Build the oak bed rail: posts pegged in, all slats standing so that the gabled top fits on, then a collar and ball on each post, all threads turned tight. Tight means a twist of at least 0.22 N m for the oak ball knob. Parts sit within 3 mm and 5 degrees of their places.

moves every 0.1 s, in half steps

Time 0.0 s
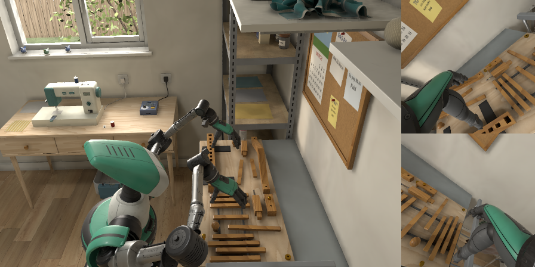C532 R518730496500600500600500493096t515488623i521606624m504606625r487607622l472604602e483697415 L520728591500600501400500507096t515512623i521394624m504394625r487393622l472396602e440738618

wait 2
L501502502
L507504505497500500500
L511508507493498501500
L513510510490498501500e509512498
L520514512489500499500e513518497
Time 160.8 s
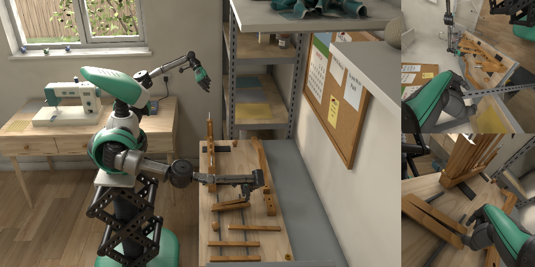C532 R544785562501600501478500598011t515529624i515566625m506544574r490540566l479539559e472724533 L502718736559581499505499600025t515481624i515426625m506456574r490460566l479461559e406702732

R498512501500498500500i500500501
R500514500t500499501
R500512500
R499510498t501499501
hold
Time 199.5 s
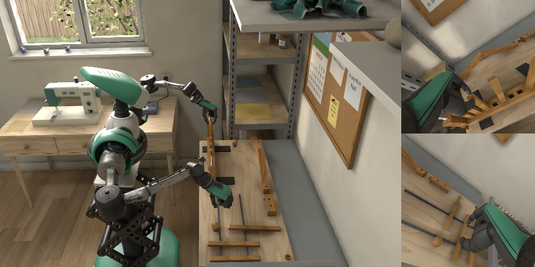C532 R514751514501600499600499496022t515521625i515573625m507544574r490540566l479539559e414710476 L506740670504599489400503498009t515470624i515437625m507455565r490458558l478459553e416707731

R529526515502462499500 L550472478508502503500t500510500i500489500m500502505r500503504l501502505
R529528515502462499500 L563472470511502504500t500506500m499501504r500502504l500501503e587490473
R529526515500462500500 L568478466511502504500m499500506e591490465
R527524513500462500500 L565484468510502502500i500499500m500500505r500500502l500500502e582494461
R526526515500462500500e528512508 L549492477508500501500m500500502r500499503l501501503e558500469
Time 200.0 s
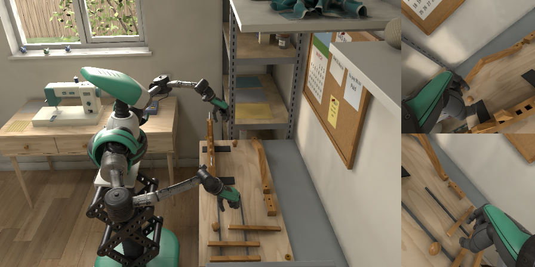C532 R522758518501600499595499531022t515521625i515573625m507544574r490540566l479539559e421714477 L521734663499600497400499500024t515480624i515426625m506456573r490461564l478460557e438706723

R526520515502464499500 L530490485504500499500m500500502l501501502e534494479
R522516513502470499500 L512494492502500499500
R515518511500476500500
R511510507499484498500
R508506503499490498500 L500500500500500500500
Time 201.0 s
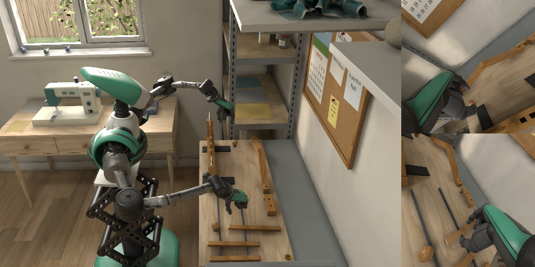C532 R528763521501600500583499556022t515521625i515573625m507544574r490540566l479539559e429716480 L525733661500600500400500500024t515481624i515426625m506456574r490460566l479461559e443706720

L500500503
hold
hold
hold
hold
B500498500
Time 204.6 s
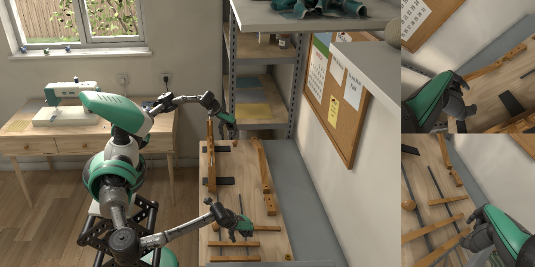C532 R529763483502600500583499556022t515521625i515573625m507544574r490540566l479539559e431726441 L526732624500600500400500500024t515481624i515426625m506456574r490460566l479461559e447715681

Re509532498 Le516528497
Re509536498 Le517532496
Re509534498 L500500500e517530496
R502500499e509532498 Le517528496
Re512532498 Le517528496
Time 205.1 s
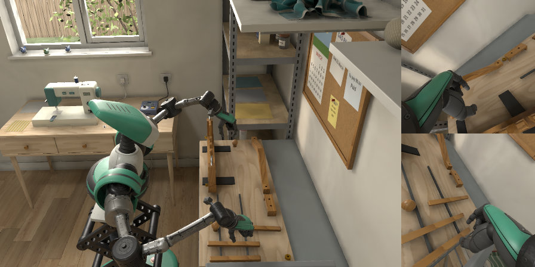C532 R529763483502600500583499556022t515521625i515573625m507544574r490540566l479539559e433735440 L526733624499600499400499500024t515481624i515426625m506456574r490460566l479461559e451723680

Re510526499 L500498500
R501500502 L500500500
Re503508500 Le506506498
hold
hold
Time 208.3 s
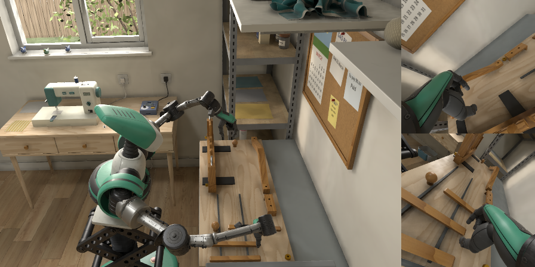C532 R549782495502600500505500600022t515521625i515573625m507544574r490540566l479539559e470747466 L526733624499600500400499500024t515481624i515426625m506456574r490460566l479461559e454727680

R500518500t500506500i500496500 L495496512t500496500i500504500
R502534499498498501500i500495500 L489492528t500495500i500505500
R500528500t500506500i500495500e498504501 L482486550
R500512500500500500500t500505500i500495500 L476480570t500500501i500501500
Rt500505500i500495500 L470474588t500496499i500505499m500500499r500500499l500500499
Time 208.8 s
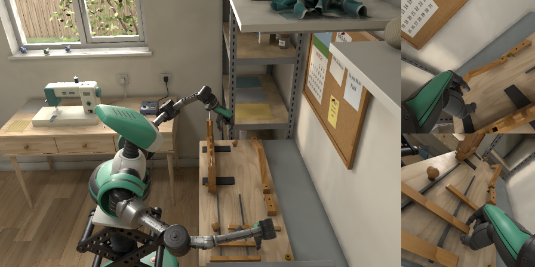C532 R550787494501600500504500600012t515528625i515567626m507544574r490540566l479539559e470748466 L522729636500600499400500500018t515477625i515430625m506456574r490460566l479461559e447728684

Rt500504500i500495500 L465470598t500499500i500502500m501500500r499500500l500501500
Rt499504500i500495500 L464470602t500497500i500502500m500500499l501500500
Rt499505500i500494500 L465472601t500495499i500505499m500500498r500500498l500500499
Rt500503499i500496499 L470474591t500499500i500501500m499500500r501500500l500499500
Rt501507497i501492497m500500497r500500498l500500498 L474478577t500502500i500498500m500500501r500500501l500500501
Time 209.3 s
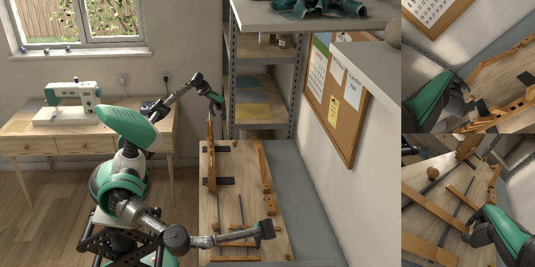C532 R549787494501600500504500600007t515531625i515563626m507544574r490540566l479539559e470748466 L513722662500600499400500500011t515472624i516434625m506457573r490460565l479461559e434729690

R498496501t501509497i501491497r500500497l501500497 L480484557t500503501
R497488500t501511497i501491497m500500497 L489488536
R494474500m500500497r500500497l501501497 L494494518
R489460499m500500497r500500497
R482442500m500500497l500500498
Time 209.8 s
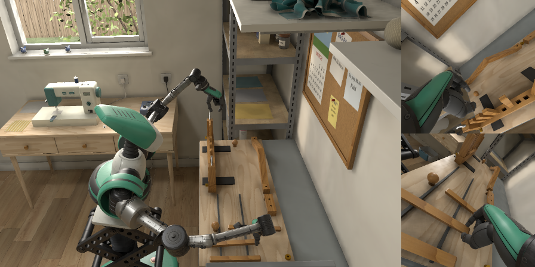C532 R548780494501600500504500600006t515532624i515562625m507544569r490540561l479540555e469747465 L511720669500600499400500500015t515475625i516431625m506457574r490460566l479461560e430730691

R476434500m500500497r500500497l500500498
R482456500
Rm500500497r500501497l500501498
hold
Rm500500497r500501498l500501498
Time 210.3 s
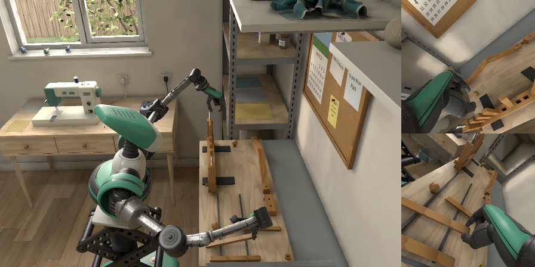C532 R545773495501600500504500600006t515532624i515562625m507544565r490541558l478541552e468745462 L511720669500600499400500500015t515475625i516431625m506457574r490460566l479461560e430730691

R500498500
hold
Rm500501499r499501499 L499498498
R500498500 L499498498
hold
hold
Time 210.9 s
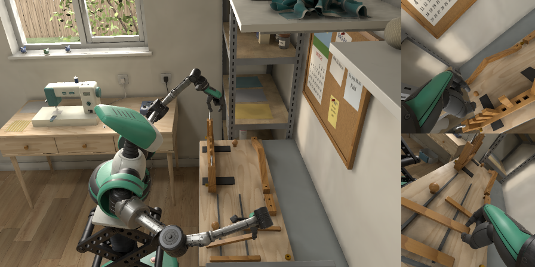C532 R545773494501600500504500600006t515532624i515562625m507545563r490542556l478541551e468745462 L511720668500600499400500500015t515475625i516431625m506457574r490460566l479461560e430730691

hold
R480462501
R460426503500500497500e474476470
R446412501501500492500
R439418499500500487500
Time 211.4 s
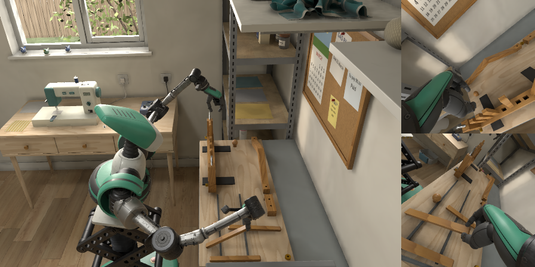C532 R536759495506600500504500600006t515532624i515562625m507545563r490542556l478541551e463741457 L511720668500600499400500500015t515475625i516431625m506457574r490460566l479461560e430730691

R438428501499500483500
R436438502499500477500
R432446503501500473500
R430450502501500467500
R429452503500500463500
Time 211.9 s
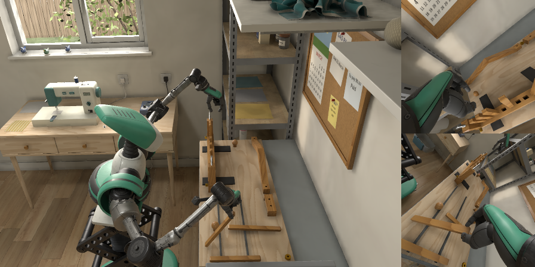C532 R519743496531595498505501600006t515532624i515562625m507545563r490542556l478541551e445739444 L511720668499600499400499500015t515475625i516431625m506457574r490460566l479461560e430730691

R429452503500500463500
R434454509500498466500
R445454518500498469500
R462454530499498472500
R478454542500500476500
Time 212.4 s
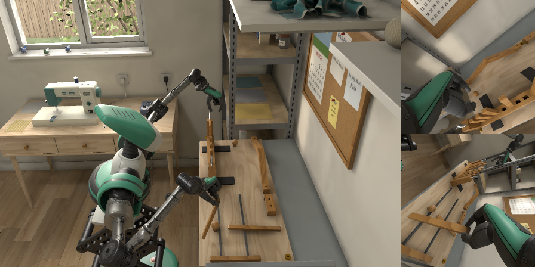C532 R506730501558581497504501600006t515532624i515562625m507545563r490542556l478541551e425735438 L510720668500600499400500500015t515475625i516431625m506457574r490460566l479461560e430730691

R500458558500500482500
R516462574501498486500e570500517
R530466585499498490500e593496529
R537470592501500492500
R536474598502500493500
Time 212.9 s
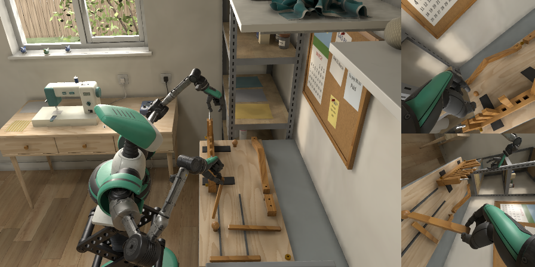C532 R513721522566575497504500600006t515532624i515562625m507545563r490542556l478541551e443734443 L511720668500600499400500500015t515475625i516431625m506457574r490460566l479461560e430730691

R532478602502498493500
R526484604499498493500
R520490607499500493500e572480560
R516494608501500492500e562476563 Le497496497
R511496609502498493500e557478567
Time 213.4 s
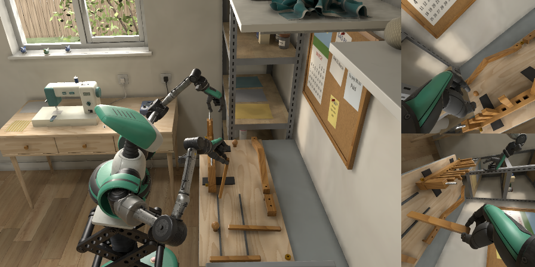C532 R519718551571571498503500600006t515532624i515562625m507545563r490542556l478541551e465729460 L511720668499600499400499500015t515475625i516431625m506457574r490460566l479461560e430730691

R510498610502498493500e551478569
R508502611502498493500
R508500611501498492500
R509502608
R507502610500500494500
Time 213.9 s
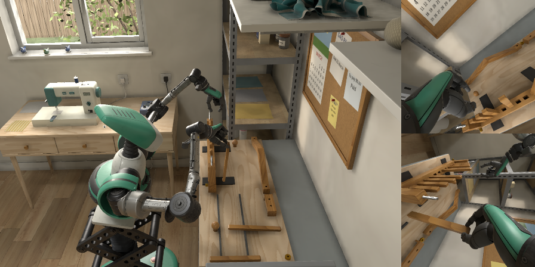C532 R522717580574567499502500600006t515532624i515562625m507545563r490542556l478541551e478723481 L511720668499600499400499500015t515475625i516431625m506457574r490460566l479461560e430729691

R503504611502500493500
R494504610501498492500
R489506607501498492500e510480586
R482508605502498493500e503478584
R475510603500498494500
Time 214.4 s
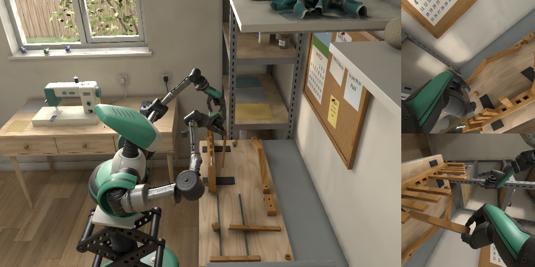C532 R519719609578562500501500600006t515532624i515562625m507545563r490542556l478541551e482717505 L511720668500600499400500500015t515475625i516431625m506457574r490460566l479461560e430729691

R470510597500498494500
R465512588500500494500e487476571
R462512572500500494500e478458551
R459512556502498496500e475452535
R460512537e477458525
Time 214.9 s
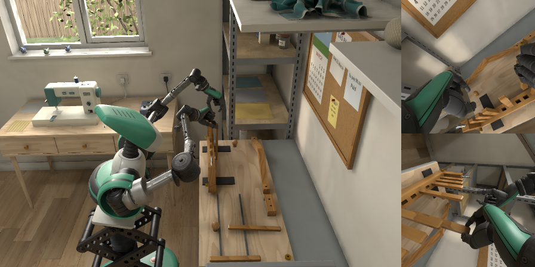C532 R510722630581559500500500600006t515532624i515562625m507545563r490542556l478541551e478708523 L511720669499600499400499500015t515475625i516431625m506457574r490460566l479461560e430729691

R461508523502500499500e479464513
R468508512e482470507
R475506505e487478500
R484502500e490482498
R490502498e492484497
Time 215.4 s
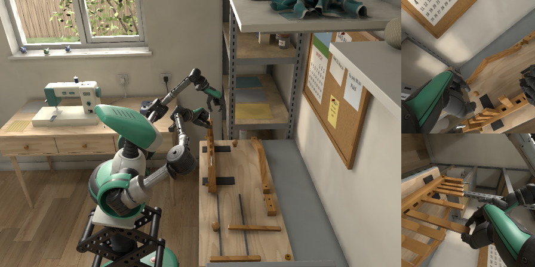C532 R503724632581559500500500600006t515532624i515562625m507545563r490542556l478541551e474701525 L511720668500600499400500500015t515475625i516431625m506457574r490460566l479461560e430729691

hold
hold
hold
hold
hold
hold
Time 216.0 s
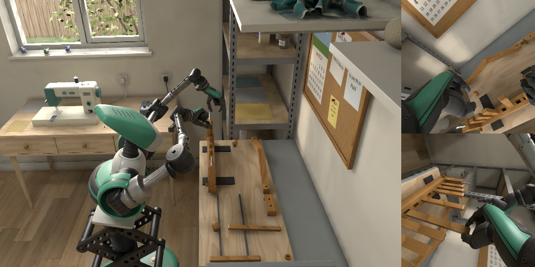C532 R503724632581559500500500600006t515532624i515562625m507545563r490542556l478541551e473700525 L511720668499600499400499500015t515475625i516431625m506457574r490460566l479461560e430729691

hold
hold
R500500500
hold
hold
R499500498
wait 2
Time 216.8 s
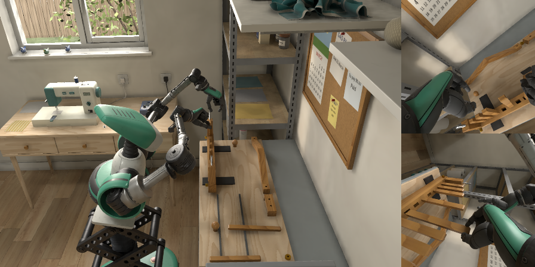C532 R503724632581559500500500600006t515532624i515562625m507545563r490542556l478541551e473700525 L511720668500600499400500500015t515475625i516431625m506457574r490460566l479461560e430729691

R500502500e496494498
R501504502e492488499
R503504503500498500500e492486499
R504504505e494490500
R503504503e497496500
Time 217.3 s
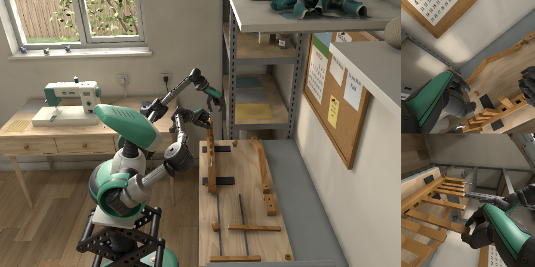C532 R504725633581559501499500600006t515532624i515562625m507545563r490542556l478541551e472697525 L511720668500600499400500500015t515475625i516431625m506457574r490460566l479461560e430729691

R501504502500498500500
R501502502
hold
hold
hold
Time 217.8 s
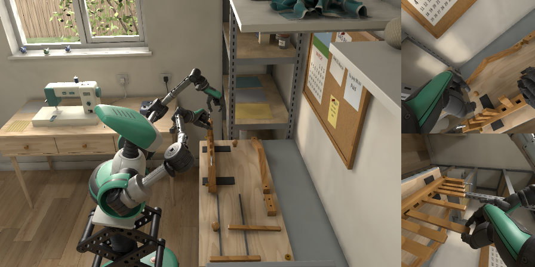C532 R504726633581559502498500600006t515532624i515562625m507545563r490542556l478541551e472698525 L511720668500600499400500500015t515475625i516431625m506457574r490460566l479461560e430729691

hold
hold
hold
R500500500
R501502502
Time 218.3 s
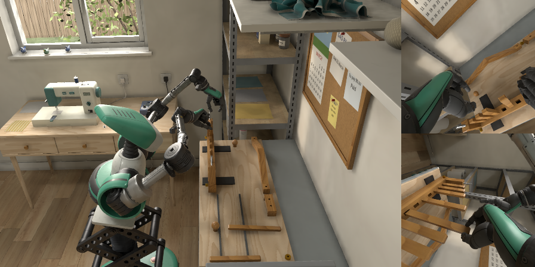C532 R504726633581559502498500600006t515532624i515562625m507545563r490542556l478541551e472698525 L511720668500600499400500500015t515475625i516431625m506457574r490460566l479461560e430729691

R501504502
R500504500
R499506498500502497500
R496508498
R493508498502500496500
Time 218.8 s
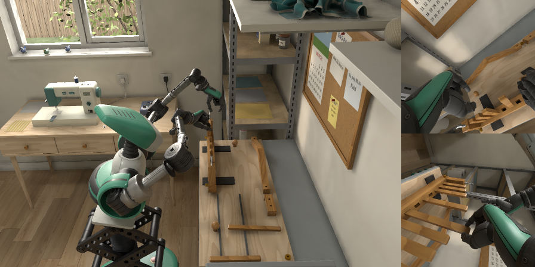C532 R504728633582558501499499600006t515532624i515562625m507545563r490542556l478541551e472698525 L511720668500600499400500500015t515475625i516431625m506457574r490460566l479461560e430729691

R493508498
R493508498500500497500
R496508498
R496510498502500499500
R499510498
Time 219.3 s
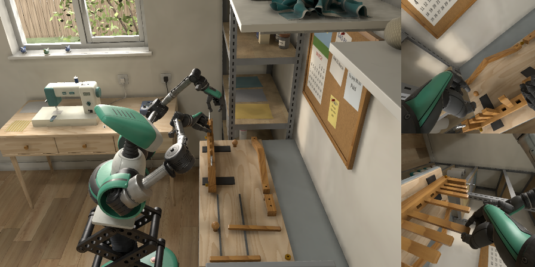C532 R502730633583556502499498600006t515532624i515562625m507545563r490542556l478541551e472698525 L511720669500600499400500500015t515475625i516431625m506457574r490460566l479461560e430729691

R500510500
R500512500
R497512500
R497510500
R500510500
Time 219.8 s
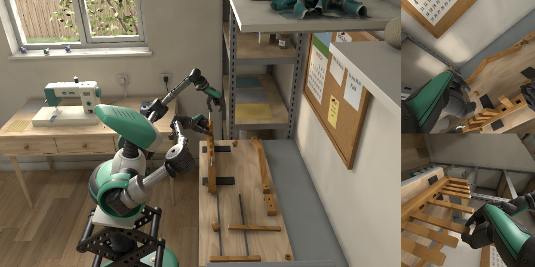C532 R502733633583556502499498600006t515532624i515562625m507545563r490542556l478541551e473699525 L511720668500600499400500500015t515475625i516431625m506457574r490460566l479461560e430729691

R500510500
R500508500
R500506500
hold
hold
R499500498t501507498i501492498r500501500
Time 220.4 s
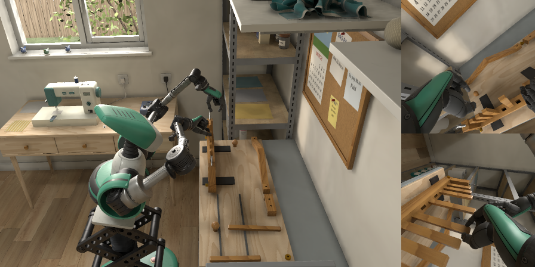C532 R502735633583556502499498600006t515532624i515563625m507545563r490542556l478541551e474700525 L511720668500600499400500500015t515475625i516431625m506457574r490460566l479461560e430729691

R497500500t500502499i500497499
R497498500t500499500i500501500r500499500
R497496500t500499500r500499500
R492494499t500499500i500502500
R483488496t500498500i500502500e492486499
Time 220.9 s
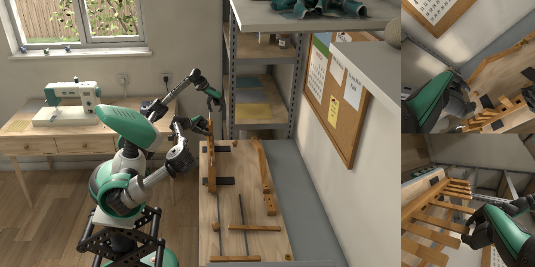C532 R501734633583556502499498600010t515530624i515565625m507545563r490542556l478541551e473700525 L511720668499600499400499500015t515475625i516431625m506457574r490460566l479461560e430729691

R467480486500500503500t500494500i500506500m500500502r500500501l500499501
R457474474500500506500t500491500i500508500m500499506r500499502l501498503
R464474455499500508500m500498507r500499506l501498505e489472459
R479476436499500511500i500503500m499499507r500499505e491474440
R507482423499500511500m499500505
